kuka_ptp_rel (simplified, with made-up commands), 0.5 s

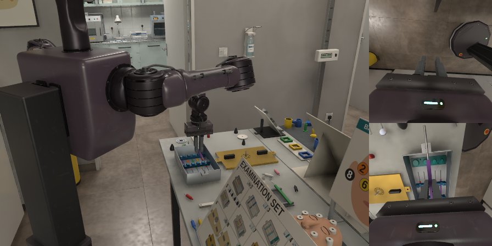R joints 92 26 -110 89 -70 2 106, 501 -108 128, 0 2 -100, -74 68 1, 8. L joints 104 63 -119 102 -73 2 83, 459 340 166, 0 1 -100, -71 -71 -1, 24. Torso joints 854. Base. Camera -455 -710 709, 76 53 -38, 56 -82 -3

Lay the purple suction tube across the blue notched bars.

R: PTP_REL {A1 -0.01, A2 0.17, A3 -0.03, A4 0.03, A5 0.08, A6 0.02, A7 -0.14}
R: GRIP(0.1)
L: PTP_REL {A1 0.01, A2 -0.17, A3 0.03, A4 0.05, A5 -0.07, A6 -0.01, A7 0.21}
SET_base({forward -0.1, left 0.3, turn_left 0.07})
